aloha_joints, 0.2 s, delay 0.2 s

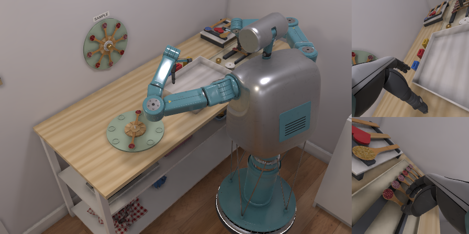R joints 102 32 -93 84 59 -107 123, 611 -272 861, 0 0 -100, 28 -96 0, 30, tips 15 24 124, 24 70 125, 7 69 125. L joints 65 78 -29 132 78 -82 35, 456 305 972, 0 0 -100, -97 26 0, 96, tips 15 12 123, 21 -106 124, 4 -106 125. Torso joints 190. Base. Camera -909 1008 2120, 64 -34 -68, -49 -87 -2
[1.128, 1.353, -0.497, 2.310, 1.369, -1.432, 0.608, 1.00, 0.015, 0.012, 0.123, 0.021, -0.106, 0.124, 0.004, -0.106, 0.125, 1.783, 0.561, -1.632, 1.470, 1.021, -1.870, 2.139, 0.32, 0.015, 0.024, 0.124, 0.024, 0.070, 0.125, 0.007, 0.069, 0.125, 0.190, 0.000, 0.000, 0.000]

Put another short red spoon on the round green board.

[1.129, 1.353, -0.497, 2.309, 1.369, -1.432, 0.607, 1.00, 0.015, 0.012, 0.123, 0.021, -0.106, 0.124, 0.004, -0.106, 0.125, 1.771, 0.531, -1.632, 1.434, 1.014, -1.862, 2.139, 0.21, 0.015, 0.030, 0.124, 0.024, 0.066, 0.125, 0.006, 0.064, 0.125, 0.190, 0.000, 0.000, 0.000]
